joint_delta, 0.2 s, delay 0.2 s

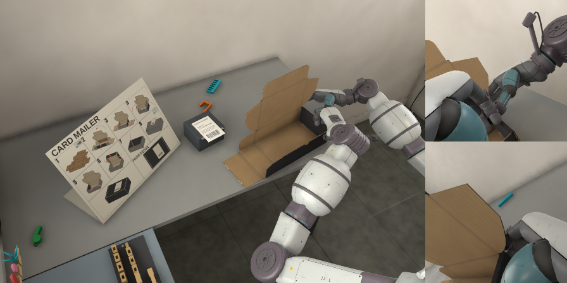R joints 76 13 -14 66 84 -72 20, 892 -22 66, -33 89 -30, 94 31 -11, 86, tips 36 6 154, 30 112 155, 6 112 155. L joints 77 27 -50 114 12 -74 50, 787 -23 82, 38 -14 -91, -90 18 -40, 38, tips 22 -29 153, 29 -90 155, 6 -86 154. Torso joints 362. Base. Camera 91 745 1081, 61 -27 -75, -41 -91 0

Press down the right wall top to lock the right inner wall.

R492491507480506513448498t458501495i500500500m500499500 L489503498500489509504497t498498500i501506500m500497501 T498 B500500500
